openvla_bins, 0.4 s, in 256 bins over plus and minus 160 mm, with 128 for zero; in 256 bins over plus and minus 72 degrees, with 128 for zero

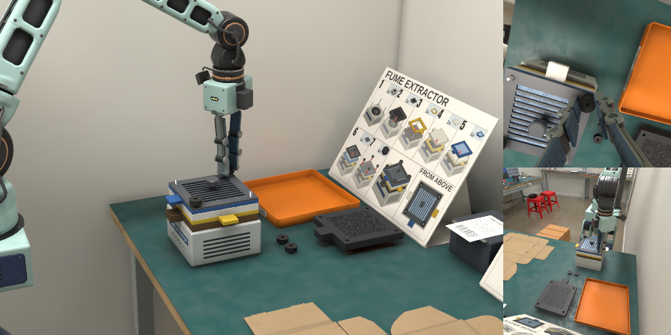R -49 -11 1720, -1 92 39, 54 -32 78, 23. Base. Camera 806, 1 -92 -38

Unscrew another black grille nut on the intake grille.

128 129 128 128 49 95 34 128 128 128
